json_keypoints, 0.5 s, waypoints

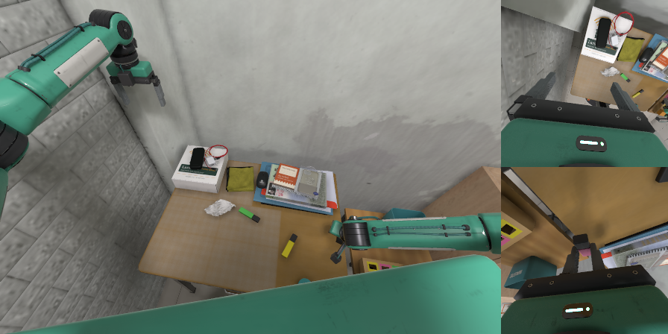R 380 -400 89, 33 -25 -91, 61 79 1, 23. L 772 246 474, 1 1 -100, -20 -98 -1, 110. Base. Head -8 50. Camera 132 -12 859, 63 -9 -77, -15 -99 0
{"right": {"points": [340.2, -370.6, 198.5, 366.8, -417.3, 89.1, 392.9, -383.3, 89.3]}, "left": {"points": [771.7, 245.2, 593.8, 759.3, 182.8, 473.1, 785.6, 310.1, 474.5]}, "base": [0.0, 0.0, 0.000], "head": [-0.146, 0.880]}

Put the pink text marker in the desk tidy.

{"right": {"points": [336.0, -467.6, 229.7, 314.2, -475.1, 110.7, 330.3, -445.5, 110.7]}, "left": {"points": [771.6, 245.2, 593.8, 759.2, 182.7, 473.1, 785.5, 310.0, 474.6]}, "base": [0.1, 0.0, 0.000]}
